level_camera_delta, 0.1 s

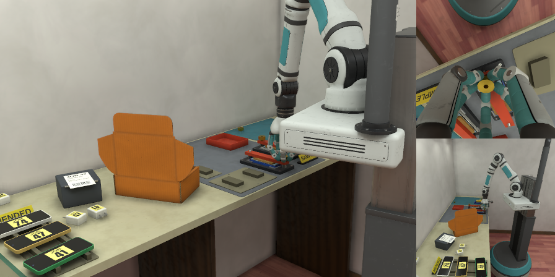R 254 548 1593, 0 100 0, -84 0 55, 23, tips 0 -19 146, 18 -6 146, 12 16 146, -11 16 145, -17 -8 146. Base. Camera 600, -1 28 96, 100 3 0

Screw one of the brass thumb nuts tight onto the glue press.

R500499501500542500485t500517490i479509486m486479484r512481487l524509485 B500500500
